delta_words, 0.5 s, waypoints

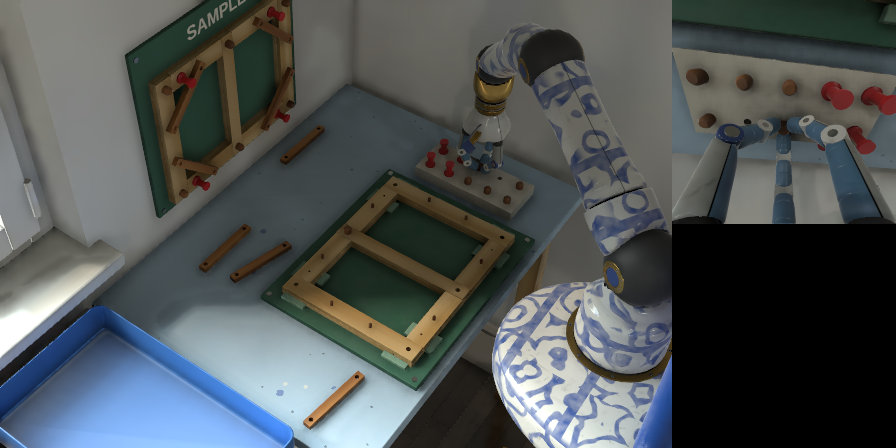R 293 1325 1428, 0 100 0, -50 0 87, 9, tips 0 -13 146, 11 6 146, -11 6 146. Base. Camera 1352, 0 72 69, 100 0 0

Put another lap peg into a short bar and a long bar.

R left 6 up 25 near 4 tipaway 0 close 9t500512494i484491490m516491490 B500500500
